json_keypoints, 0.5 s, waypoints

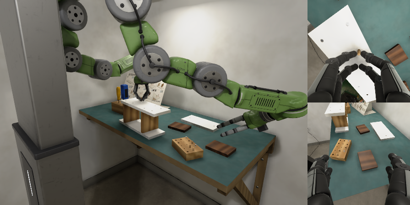R 530 -328 170, 18 78 -60, 97 -23 0, 126, tips 18 -79 144, 18 79 144, -18 79 144, -18 -79 144. L 509 251 188, -2 -1 -100, 81 -58 -1, 8, tips 19 12 147, 18 -12 147, -18 -9 146, -18 8 146. Base. Camera -263 -646 503, 67 69 -28, 72 -70 0
{"right": {"points": [508.2, -420.9, 241.9, 458.7, -311.2, 169.5, 601.1, -344.1, 169.7], "thumb": [18.4, -79.3, 143.6], "index": [18.4, 79.2, 144.0], "middle": [-18.4, 78.6, 143.8], "ring": [-18.4, -78.8, 143.9]}, "left": {"points": [510.8, 252.1, 308.0, 520.2, 243.1, 187.9, 497.3, 259.5, 188.2], "thumb": [19.1, 11.6, 147.1], "index": [18.4, -12.5, 146.9], "middle": [-18.4, -8.5, 145.8], "ring": [-18.4, 8.0, 146.2]}, "base": [0.0, 0.0, 0.000]}

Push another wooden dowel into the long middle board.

{"right": {"points": [508.3, -420.7, 242.2, 458.7, -311.1, 169.6, 601.1, -344.0, 169.8], "thumb": [18.4, -79.4, 143.2], "index": [18.4, 79.4, 143.6], "middle": [-18.4, 78.1, 144.5], "ring": [-18.4, -78.4, 144.1]}, "left": {"points": [511.1, 252.3, 309.7, 522.9, 241.5, 189.6, 495.4, 261.3, 189.9], "thumb": [19.1, 15.0, 147.1], "index": [18.4, -15.5, 146.9], "middle": [-18.4, -14.0, 146.8], "ring": [-18.4, 13.5, 146.2]}}
